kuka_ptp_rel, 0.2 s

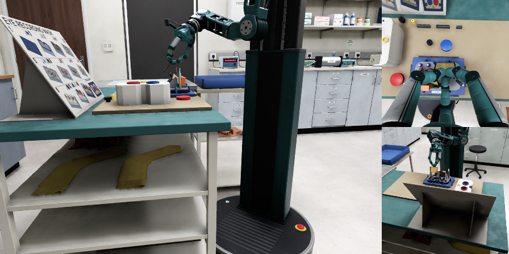R joints 99 -1 113 65 -103 75, 189 -344 1017, 39 -38 -84, -90 -34 -27, 3, tips 0 -8 151, 7 4 150, -11 7 153. Torso joints 835. Base. Camera 1046 402 1014, -77 -58 -26, -60 80 -1

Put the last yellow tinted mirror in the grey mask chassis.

PTP_REL {A1 11.67, A2 -5.05, A3 -0.49, A4 5.92, A5 -5.68, A6 -12.47}
GRIP(0.0)
